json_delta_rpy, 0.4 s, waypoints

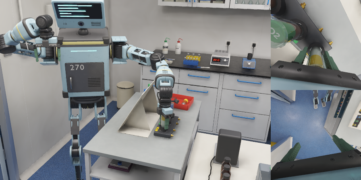R 389 -187 431, 0 0 -100, 0 100 0, 110. L 557 460 64, -1 0 -100, 98 19 0, 55. Base. Camera 1971 82 840, -92 13 -36, 14 99 1

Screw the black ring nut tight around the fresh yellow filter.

{"right": {"position": {"x": 0.1, "y": 0.0, "z": 0.1}, "rotation": {"roll": -0.3, "pitch": -0.3, "yaw": 0.0}}, "left": {"position": {"x": 0.2, "y": 0.1, "z": -0.1}, "rotation": {"roll": -0.7, "pitch": 0.0, "yaw": -51.4}, "grip": 0.42}, "base": {"forward": -0.6, "left": 0.2, "turn_left": 0.0}}
